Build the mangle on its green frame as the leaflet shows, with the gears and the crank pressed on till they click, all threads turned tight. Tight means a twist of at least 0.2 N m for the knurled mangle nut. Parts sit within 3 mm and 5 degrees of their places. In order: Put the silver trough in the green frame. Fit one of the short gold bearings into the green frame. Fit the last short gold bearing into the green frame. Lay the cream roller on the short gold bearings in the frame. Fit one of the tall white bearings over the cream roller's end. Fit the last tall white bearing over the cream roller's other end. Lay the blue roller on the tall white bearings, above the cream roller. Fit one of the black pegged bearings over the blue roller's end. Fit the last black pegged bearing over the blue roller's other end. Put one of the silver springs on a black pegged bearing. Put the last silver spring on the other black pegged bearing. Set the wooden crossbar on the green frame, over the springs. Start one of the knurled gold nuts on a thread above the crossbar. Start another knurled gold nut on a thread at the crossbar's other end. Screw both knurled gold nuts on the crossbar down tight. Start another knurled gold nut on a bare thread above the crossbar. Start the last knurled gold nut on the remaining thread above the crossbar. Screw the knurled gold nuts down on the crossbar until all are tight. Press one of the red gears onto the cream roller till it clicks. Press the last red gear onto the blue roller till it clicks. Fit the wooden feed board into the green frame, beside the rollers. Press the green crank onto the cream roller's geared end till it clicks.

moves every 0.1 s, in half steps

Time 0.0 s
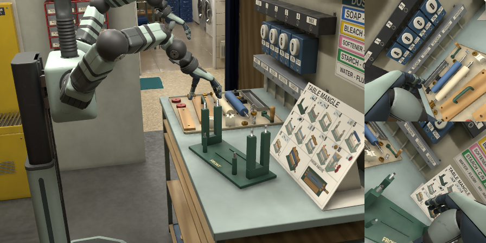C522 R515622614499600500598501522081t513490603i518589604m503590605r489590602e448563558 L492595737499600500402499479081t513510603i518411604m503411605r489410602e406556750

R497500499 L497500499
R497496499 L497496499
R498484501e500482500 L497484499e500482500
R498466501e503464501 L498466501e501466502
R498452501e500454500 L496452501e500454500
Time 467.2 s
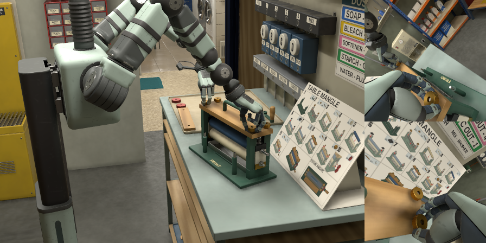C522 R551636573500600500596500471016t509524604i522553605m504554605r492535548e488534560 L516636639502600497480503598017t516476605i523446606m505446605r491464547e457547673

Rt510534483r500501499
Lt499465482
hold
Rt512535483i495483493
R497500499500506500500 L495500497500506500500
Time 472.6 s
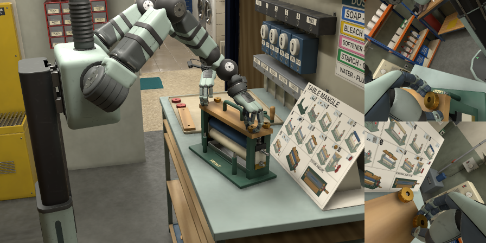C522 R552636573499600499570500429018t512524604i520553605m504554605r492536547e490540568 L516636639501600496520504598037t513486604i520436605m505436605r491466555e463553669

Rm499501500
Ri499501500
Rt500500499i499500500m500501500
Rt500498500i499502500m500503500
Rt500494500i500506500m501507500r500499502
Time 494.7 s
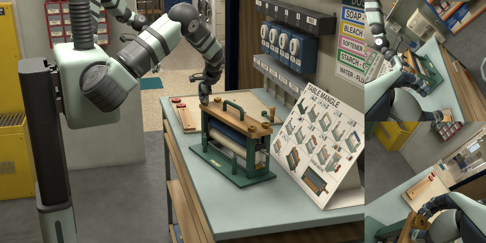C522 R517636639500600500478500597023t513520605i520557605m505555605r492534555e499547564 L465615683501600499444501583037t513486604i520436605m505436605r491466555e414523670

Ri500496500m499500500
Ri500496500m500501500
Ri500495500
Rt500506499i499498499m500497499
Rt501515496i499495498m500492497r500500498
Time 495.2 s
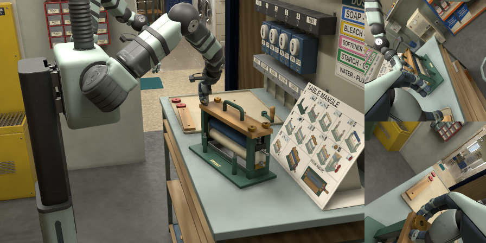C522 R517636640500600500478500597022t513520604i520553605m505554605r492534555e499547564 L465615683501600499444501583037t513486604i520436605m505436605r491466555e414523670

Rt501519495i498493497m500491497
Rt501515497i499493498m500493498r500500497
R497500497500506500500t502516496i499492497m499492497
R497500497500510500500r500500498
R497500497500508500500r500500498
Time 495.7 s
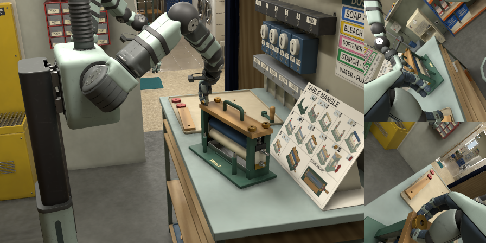C522 R517636639500600500482500598019t511522604i520553605m505553605r492534551e499547564 L465615683501600499444501583037t513486604i520436605m505436605r491466555e414523670

Rr500500498
hold
Rt504518494i498491497m500491496r500500498
R497500497500502500500t505524492i498489497m500488495
R497500497500510500500t506532486i497484494m500484492r500501498
R497500499502518499500t506533485i497483493
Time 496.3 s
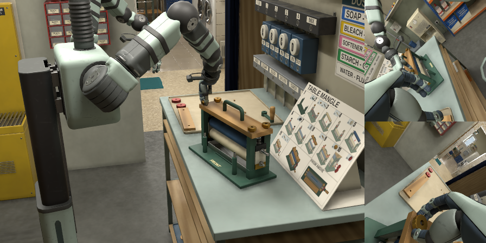C522 R517636639500600500487500599018t510522604i520553605m506553605r492534548e498546564 L465615683501600499444501583037t513486604i520436605m505436605r491466555e414523670

R497500497502524499500t507534484i497481492m499481491
R497500497500524500500i498482493r500501499
hold
Rt511534484
R499500498500502500500
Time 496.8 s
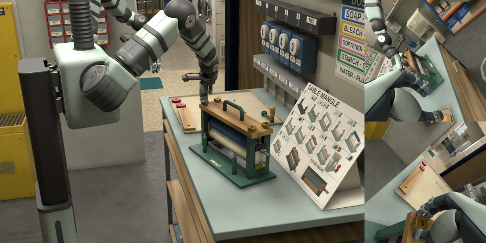C522 R517636639500600500500500600017t508523604i522551605m505553605r492536547e497544564 L465615683501600499444501583037t513486604i520436605m505436605r491466555e414523670

hold
Rt512534484m499481490r500501500
R497500497500502500500
R497500497500510500500t513535484
R497500497500518500500
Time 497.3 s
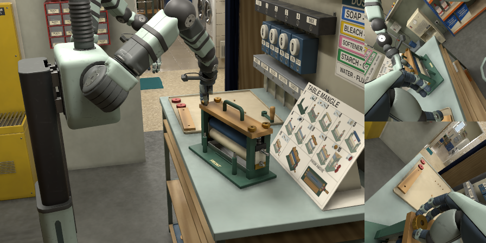C522 R517636639500600500505500600017t509523604i522551605m502553605r492537547e497544564 L465615683501600499444501583037t513486604i520436605m505436605r491466555e414523670

R497500497500524500500
R499500498500524500500
R501500497500516500500
hold
hold
hold
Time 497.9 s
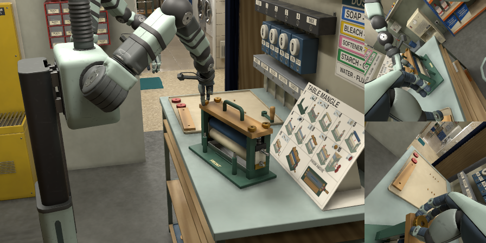C522 R516636639500600500517500599015t514523604i522549605m502553605r492537547e495542565 L465615683501600499444501583037t513486604i520436605m505436605r491466555e414523670

R499500496499512498500t506534483m502480490e499498498
R497500497502520499500
R497500497502516499500
hold
hold
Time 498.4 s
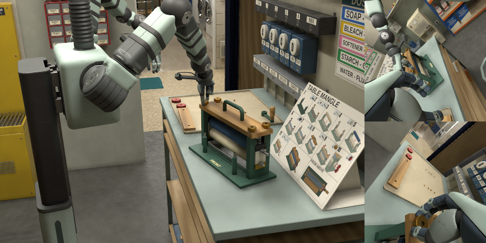C522 R517636639501600500526499596016t513523604i522549605m507554606r492537547e494542564 L465615683501600499444501583037t513486604i520436605m505436605r491466555e415523670

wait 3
R497500497
hold
hold
R497500497501512502500
R497500497501520502500
R497500497500516500500m497478488
hold
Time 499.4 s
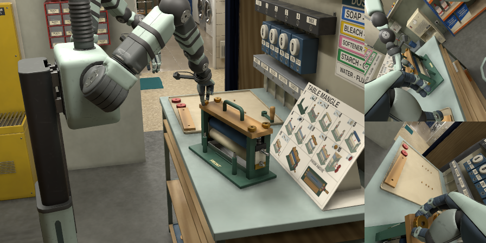C522 R516636639500600501535499594016t511524604i522549605m507555606r492537547e493541565 L465615683501600499444501583037t513486604i520436605m505436605r491466555e414523670

hold
Rt508526489i496488495m497482491
Rt503509498i498496499m498494498
Rt500499500i500501500m499500500
Rm501500500
Rt501500500i500501500m501500500
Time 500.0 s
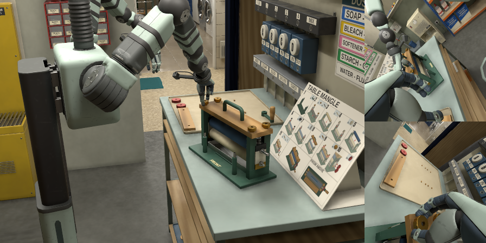C522 R516636639500600500536499593020t510522604i522551605m508557606r492537547e493541565 L465615683501600499444501583037t513486604i520436605m505436605r491466555e414523670

Rt501500500m501500500
Rt501498500i500503500m500502500
Rt501494500i500508500m499506499r500499502
Rt501492500i500513500m499509499r500498505
Rt501495500i498510500m498506499r500498505
Ri498505500m498501500r500499505
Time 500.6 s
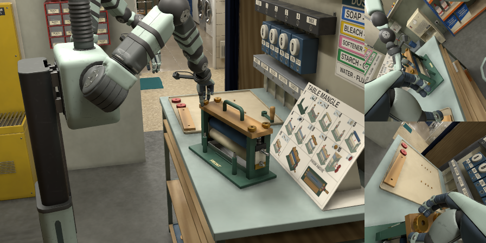C522 R516636639500600500536500593037t512515604i521563605m506566605r492534552e493541565 L465615683501600499444501583037t513486604i520436605m505436605r491466555e415523670

Rr500499504
hold
hold
R499502498500498500500
hold
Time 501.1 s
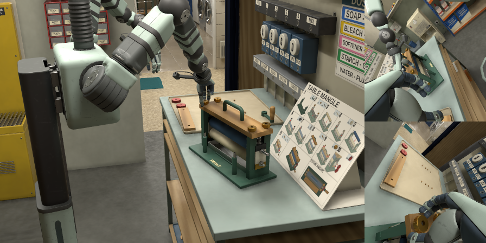C522 R516636639500600500535500594037t512515604i520564605m505564606r492534555e493541565 L465615683501600499444501583037t513486604i520436605m505436605r491466555e415523670

hold
hold
hold
R499480498
R499458496
R503440482500498500500
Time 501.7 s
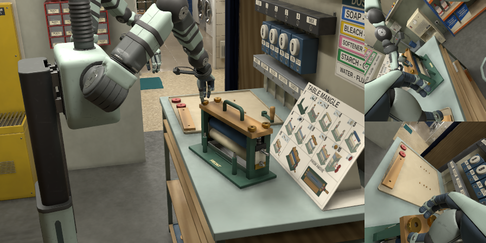C522 R517631639500600500535500594037t512515604i520564605m505564606r492534555e491539564 L465615683501600499444501583037t513486604i520436605m505436605r491466555e415523670

R508438464500494500500
R518454438500490500500
R526476415500488500500
R529488403500486500500
R528488401500484500500
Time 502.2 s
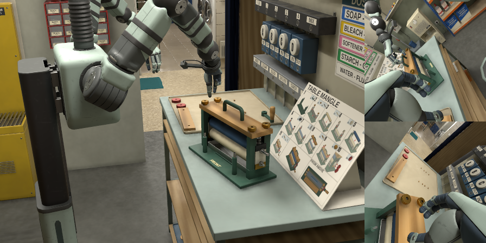C522 R523621620500600501525499597037t512515604i520564605m505564606r492534555e491532546 L465615683501600499444501583037t513486604i520436605m505436605r491466555e415524670

R528488401498484501500
R529488403498484501500
R529488403500484500500
R529490403500484500500
R529488403498486501500
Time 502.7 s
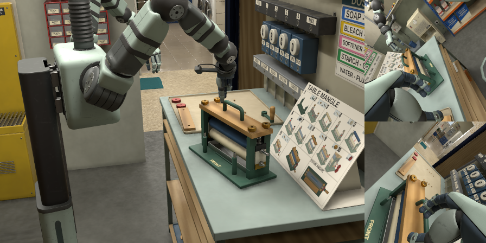C522 R530618597500600501512499599037t512515604i520564605m505564606r492534555e491531526 L465615683501600499444501583037t513486604i520436605m505436605r491466555e415524670

R529488403498486501500
R528488408500486500500
R526490415500486500500
R520492431498488501500
R512494452497492499500
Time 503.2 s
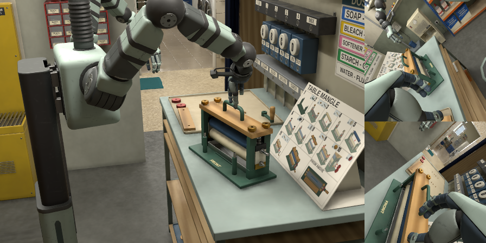C522 R538615572500600500498500600037t512515604i520564605m505564606r492534555e489533512 L465615683501600499444501583037t513486604i520436605m505436605r491466555e415524670

R505498475
hold
R497502499500500500500
hold
hold
B503505506
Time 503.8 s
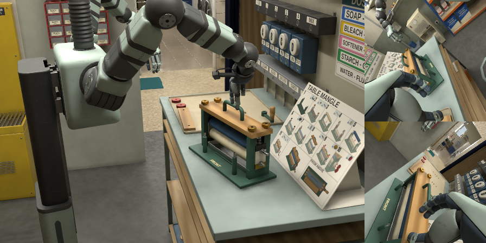C522 R538615571500600500497500600037t512515604i520564605m505564606r492534555e488533511 L465615683501600499444501583037t513486604i520436605m505436605r491466555e415524670

B509514516
B516524528
B522533538
B527541547
B530548554
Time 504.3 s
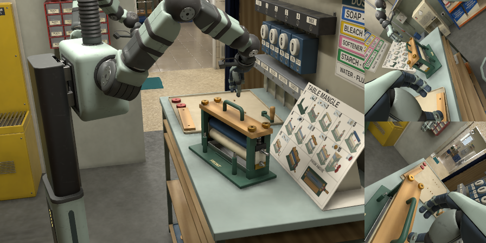C522 R542615601500600500486500599037t512515604i520564605m505564606r492534555e499533537 L456615704501600500435501576037t513486604i520436605m505436605r491466555e408524686

B533553560
B534555563
B535556565
B534556564
B532553560
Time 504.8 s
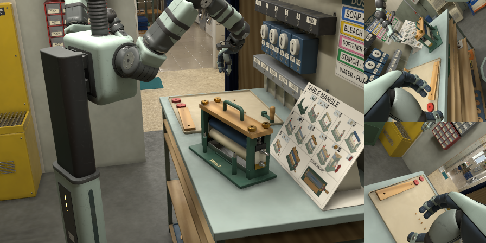C522 R538615665500600500464500593037t512515604i520564605m505564606r492534555e511533592 L431615746501600500419501559037t513486604i520436605m505436605r491466555e388523717

B530548555
B526541548
B521533538
B516524528
B510515517
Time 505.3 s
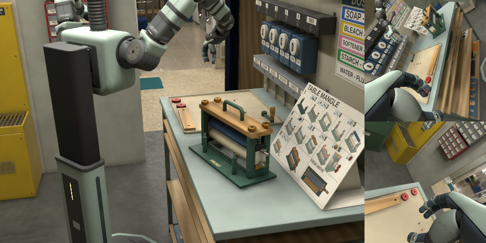C522 R525614711501600500449501586037t512515604i520564605m505564606r492534555e512533632 L406615772502600500410502544037t513486604i520436605m505436605r491466555e370523735

hold
hold
hold
hold
hold
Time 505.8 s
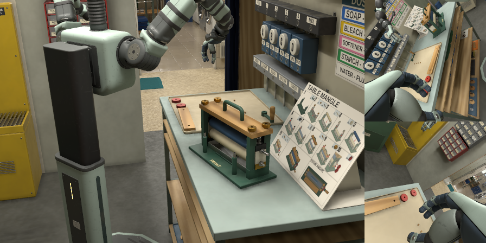C522 R525614710500600500448500586037t512515604i520564605m505564606r492534555e512533635 L406615772501600500410501544037t513486604i520436605m505436605r491466555e369523736

hold
hold
hold
hold
hold
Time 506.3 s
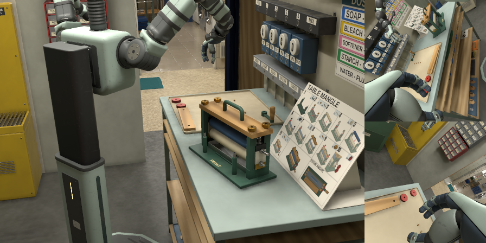C522 R525615711500600500448500586037t512515604i520564605m505564606r492534555e512533635 L406615772501600500410501544037t513486604i520436605m505436605r491466555e369523736

R490514514500496500500t500498500i499503500m500502500
R478530530500492500500t500494500i499506500m500506500
R468546546500490500500t500492500i500509500m500508500
R461556556500488500500
R456562562500486500500m500504500
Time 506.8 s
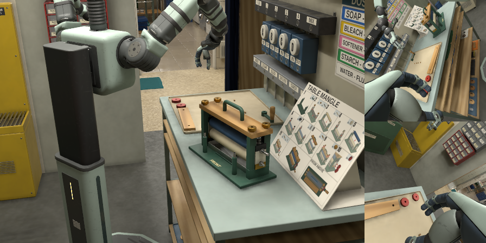C522 R518625722500600499441501581052t512507604i520572605m505572606r492534555e514537646 L406615772501600500410501544037t513486604i520436605m505436605r491466555e369523736

R457564564502484499500i500501500
R455562564502484499500
R455562564502486499500
R455564564500486500500
R457564564501484502500
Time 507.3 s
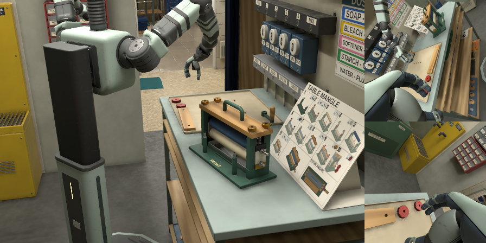C522 R507642740500600499430501572054t512506604i520573605m505573606r492534555e515548668 L406615772501600500410501544037t513486604i520436605m505436605r491466555e369523736

R457564564503484501500
R457564564502486499500
R458560561502486499500
R461556556502486499500
R469546543500490500500
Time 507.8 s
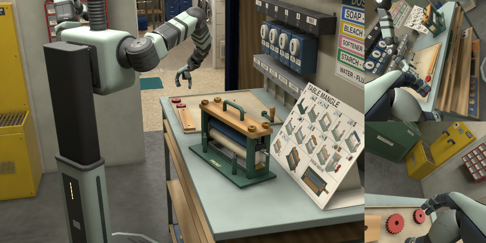C522 R496658756500600500421500561054t512506604i520573605m505573606r492534555e510566686 L406615773501600500410501544037t513486604i520436605m505436605r491466555e369523736

R478532530500492500500
R488516514
hold
hold
hold
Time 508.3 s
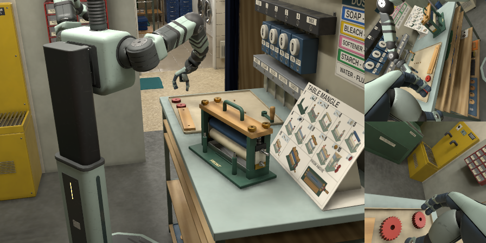C522 R494660759500600500420500559054t512506604i520573605m505573606r492534555e508572690 L406615772501600500410501544037t513486604i520436605m505436605r491466555e369523736

hold
hold
R502502499
hold
hold
hold
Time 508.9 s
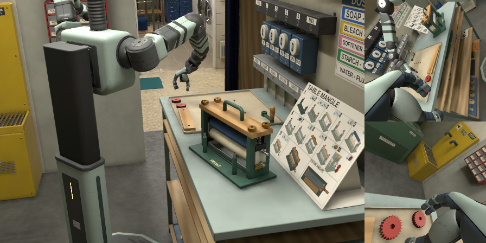C522 R494661760500600500420500560054t512506604i520573605m505573606r492534555e508572690 L406615773501600500410501544037t513486604i520436605m505436605r491466555e369523736

R496518495
R495538489
R491560486
R491570486
R493568490
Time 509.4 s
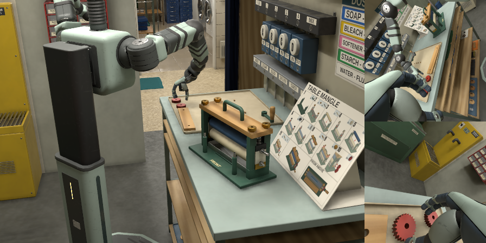C522 R492674757500600500420500559054t512506604i520573605m505573606r492534555e508579691 L406615773501600500410501544037t513486604i520436605m505436605r491466555e369523736

R496558495
R499542498
R499528498
R499514498
hold
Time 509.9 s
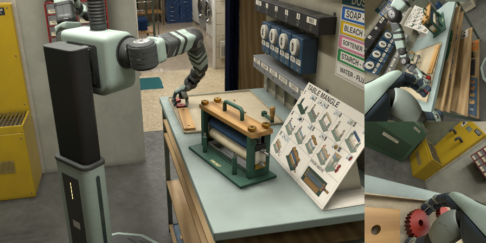C522 R492682757500600500420500559054t512506604i520573605m505573606r492534555e507587693 L406615773501600500410501544037t513486604i520436605m505436605r491466555e369523736

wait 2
Rt501504500i500496500m500496500
Rt501506500i500494500m500495500
Rm500495500
Rt500505500i500495500m500495500
Rt500499500i500495500m500495500
Ri500495500m500494500
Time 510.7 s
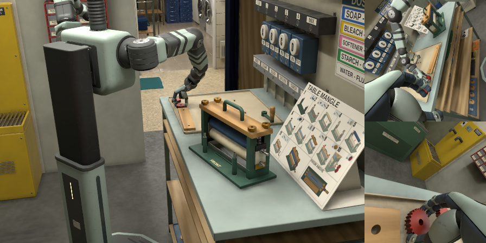C522 R492682757500600500420500559042t513511604i520566605m505566606r492534555e507587693 L406615773501600500410501544037t513486604i520436605m505436605r491466555e369523736

Rt500501500i499500500m500499499
Rt501516498i499496499m500495498r500500499
Rt502530493i499490498m500490496r500500498
Rt503536488i499483496m500485495
R499492498t503534489m500484495r500500498
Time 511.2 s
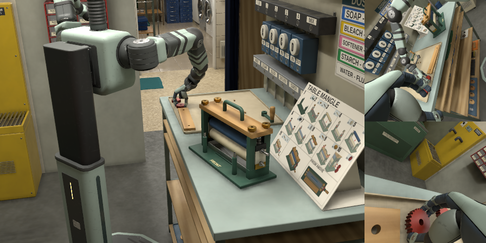C522 R492682757500600500420500559037t513514604i520564605m505564605r492534553e507587693 L406615773501600500410501544037t513486604i520436605m505436605r491466555e369523736

R499474498t503534488i498480495m499481494r500500498
R499450498r500500498
R499428496r500500498
R503414491501504502500e516432476
R513408481499508509500i498482496m500482494r500500498
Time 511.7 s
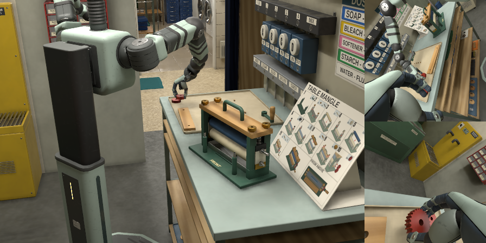C522 R492667757499600500420500560037t513514604i520563605m504564605r492534551e509574690 L406615773501600500410501544037t513486604i520436605m505436605r491466555e369523736

R525416467497514516500
R536434455496520520500
R540448448497524524500i498481495r500501498
R542454447496526526500
R542454447496526526500
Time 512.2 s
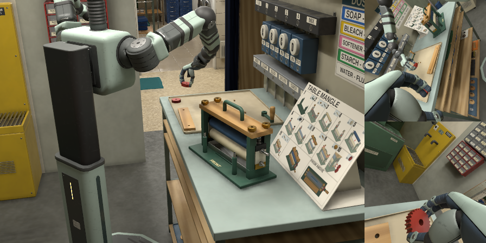C522 R501650746480598499434488574037t513514604i520564605m505564605r492534548e520564673 L406615773501600500410501544037t513486604i520436605m505436605r491466555e369523736

R542454447495526525500
R542454445495524525500t502534488r500501499
R542454445497524524500
R542454447497526524500
R542454447495526525500
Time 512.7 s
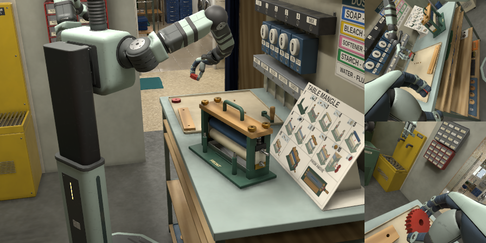C522 R512637732459591503458478588037t513514604i520564605m505564605r492536547e529561652 L406615772501600500410501544037t513486604i520436605m505436605r491466555e369523736

R540456446496524526500
R540456446496524526500
R540454446495524525500
R542454445497526524500
R538456446497524524500
